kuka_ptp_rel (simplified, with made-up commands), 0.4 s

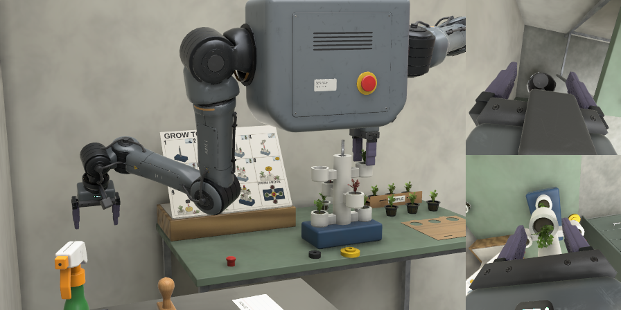R joints 105 61 -121 104 -71 3 41, 453 -378 257, 0 0 -100, -100 -2 0, 66. L joints 15 -10 38 104 56 -88 -95, 448 460 151, 43 0 -90, 0 -100 0, 94. Torso joints 558. Base. Camera -1192 606 624, 93 -31 -18, -32 -95 -2

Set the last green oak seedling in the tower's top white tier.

R: PTP_REL {A1 5.54, A2 2.86, A3 2.40, A4 0.52, A5 -7.00, A6 3.37, A7 -2.90}
